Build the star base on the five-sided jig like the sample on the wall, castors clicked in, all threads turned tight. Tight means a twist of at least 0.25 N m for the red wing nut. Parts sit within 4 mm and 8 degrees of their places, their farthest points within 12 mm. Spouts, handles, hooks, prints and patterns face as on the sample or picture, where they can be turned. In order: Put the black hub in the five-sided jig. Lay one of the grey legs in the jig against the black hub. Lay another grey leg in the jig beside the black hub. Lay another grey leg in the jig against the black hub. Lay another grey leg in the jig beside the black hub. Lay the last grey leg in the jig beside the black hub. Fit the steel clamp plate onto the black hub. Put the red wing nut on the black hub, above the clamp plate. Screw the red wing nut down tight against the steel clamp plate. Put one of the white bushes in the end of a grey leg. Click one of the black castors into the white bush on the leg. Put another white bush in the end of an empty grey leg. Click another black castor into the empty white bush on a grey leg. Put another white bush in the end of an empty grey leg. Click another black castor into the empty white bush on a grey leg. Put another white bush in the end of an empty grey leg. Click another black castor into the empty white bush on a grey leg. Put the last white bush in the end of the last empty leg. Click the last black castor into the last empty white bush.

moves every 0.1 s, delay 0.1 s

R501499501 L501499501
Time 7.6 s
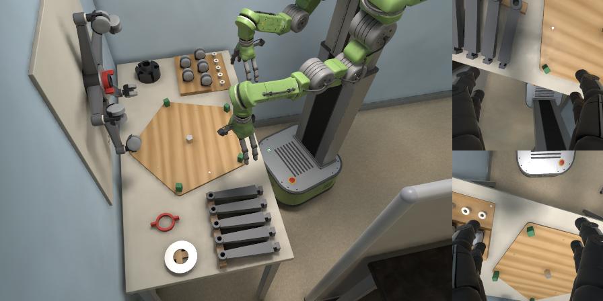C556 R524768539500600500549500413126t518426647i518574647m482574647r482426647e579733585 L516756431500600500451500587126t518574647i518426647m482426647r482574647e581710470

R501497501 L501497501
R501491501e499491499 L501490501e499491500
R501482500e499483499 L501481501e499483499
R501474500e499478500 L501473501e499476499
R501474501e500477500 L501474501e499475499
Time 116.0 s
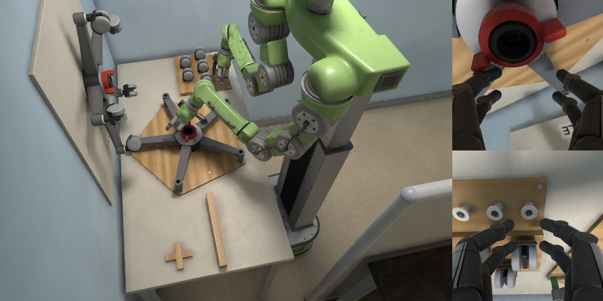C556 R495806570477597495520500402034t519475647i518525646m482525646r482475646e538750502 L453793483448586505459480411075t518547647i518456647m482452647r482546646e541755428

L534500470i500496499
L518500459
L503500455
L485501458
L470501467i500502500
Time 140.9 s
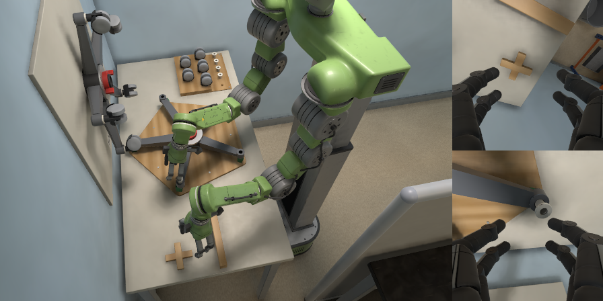C556 R450789425473595487520492402059t518462647i518537647m482536647r482464647e522752483 L477783351483598489555500417078t518547646i518453647m482453646r482547647e547757392

R478500553
R481502554502500500500
R483502554
R486502555
R488502555e503497512 Le499501500
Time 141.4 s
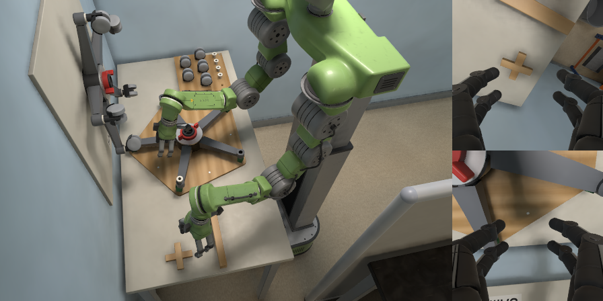C556 R440789452474596488520494402060t518462647i518537647m482537647r482462647e522752490 L477783351483598489555500417078t518547646i518453647m482453646r482547647e547757392

R491502556502501500500
R493502557
R497502557502500500500
R500502557
R504501556
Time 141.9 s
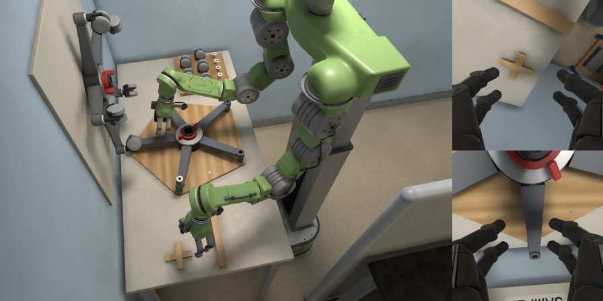C556 R435790481474596490520495402060t518462647i518537647m482537647r482462647e524752496 L477783351483598489555500417078t518547646i518453647m482453646r482547647e547757392

R507501556502500500500
R511502556
R514502555502501499500
R517502554
R520502553502500499500
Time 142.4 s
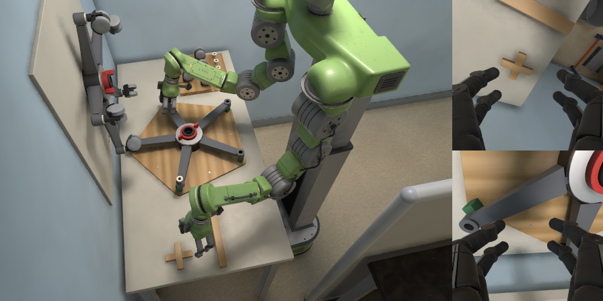C556 R439791512475596491520496402060t518462647i518537647m482537647r482462647e528751502 L477783351483598489555500417078t518547646i518453647m482453646r482547647e547757392

R524502552
R526502550
R529502549502500499500
R531502548
R533502546
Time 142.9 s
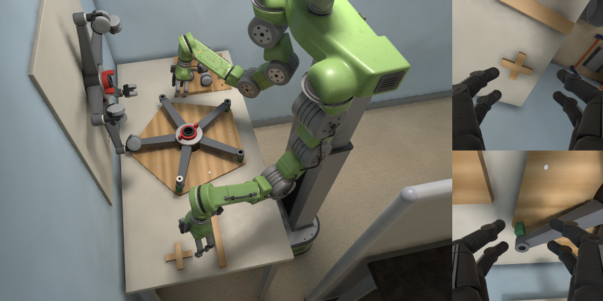C556 R452792538476597492521498402060t518462647i518537647m482537647r482462647e531751504 L477783351483598489555500417078t518547646i518453647m482453646r482547647e547757392

R535502544
R538502543502501499500
R538503542
R536505537502500499500
R532506531
